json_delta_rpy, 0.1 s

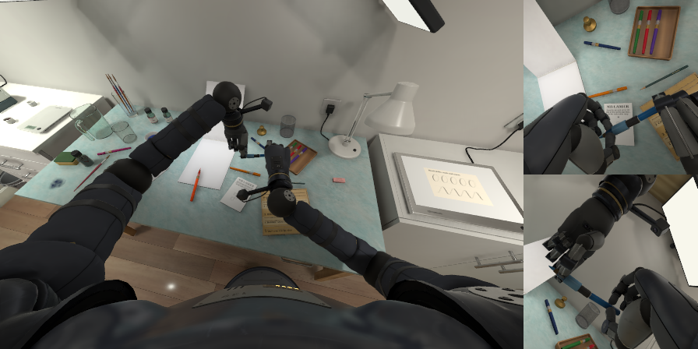R 524 -34 239, 72 -5 -69, 69 9 71, 0, tips 17 37 106, 19 57 108, 7 44 68, -10 40 61, -21 40 56. L 515 59 224, -57 -9 -81, -82 -3 58, 0, tips 17 -37 105, 19 -55 108, 6 -43 68, -10 -41 60, -21 -40 55. Base. Head 0 55. Camera 122 0 699, 57 0 -82, 0 -100 0

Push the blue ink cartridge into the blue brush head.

{"right": {"position": {"x": 0.0, "y": 1.9, "z": -0.8}, "middle": {"middle_x": 0.0, "middle_y": -0.3, "middle_z": -1.2}}, "left": {"position": {"x": 0.0, "y": -2.0, "z": 0.5}, "middle": {"middle_x": 0.1, "middle_y": 0.1, "middle_z": -1.2}}}
